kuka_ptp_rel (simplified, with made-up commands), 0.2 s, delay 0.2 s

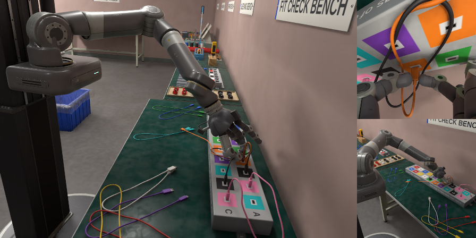R joints -55 82 -65 107 -39 -45 43, 741 25 824, 62 -10 -77, 27 96 9, 10, tips 0 -20 159, 30 104 173, 0 14 160, -30 96 176. Torso joints 786. Base. Camera 689 -799 1280, -20 90 -39, 97 24 6

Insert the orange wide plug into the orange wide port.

PTP_REL {A1 0.61, A2 1.18, A3 0.21, A4 0.19, A5 4.38, A6 -3.41, A7 -1.44}
GRIP(0.0)
SET_torso({t1 1.3})
